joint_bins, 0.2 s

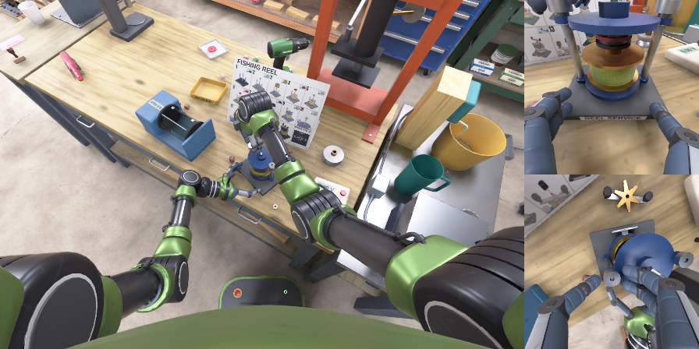R joints -24 28 73 6 -69 169, 618 28 1042, -11 -8 -99, -82 -56 14, 30, tips 0 -24 146, 12 23 146, -12 23 146. L joints 3 5 66 66 -89 -6, 532 42 934, 57 -69 -45, -79 -61 -7, 109, tips 0 63 146, 12 -63 147, -12 -63 147. Torso joints 816. Base. Camera 95 -1 1802, 46 -1 -89, -2 -100 0

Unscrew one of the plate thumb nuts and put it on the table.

129 128 128 128 128 127 41 128 131 128 128 126 128 128 126 128 128 128 128 128 128 128 223 128 128 128 128 128 128 128 128 128 128 128 128 128
